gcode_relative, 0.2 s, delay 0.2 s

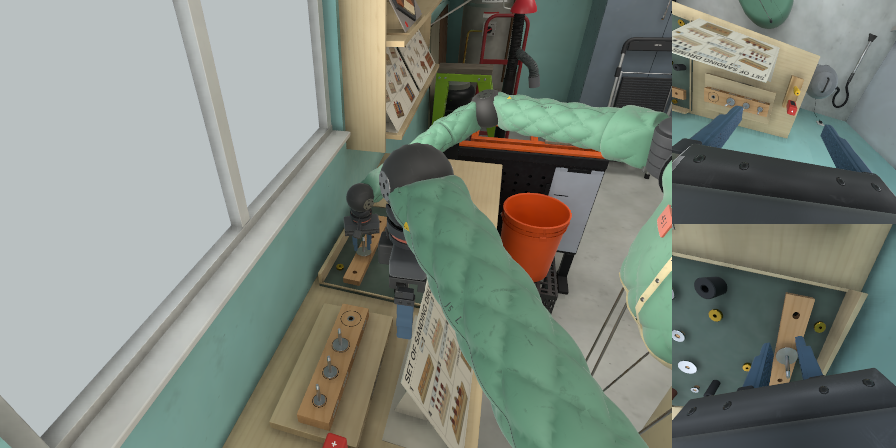R 839 -306 152, 3 -9 -100, 95 31 0, 32. L 619 317 584, 0 0 -100, 0 100 0, 110. Base. Camera 581 770 1058, 25 -77 -59, -96 -26 -6

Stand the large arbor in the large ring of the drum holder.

T1 G91 G1 X4.9 Y-27.1 Z-5.0 A1.1 B0.8 C17.8 S32.3
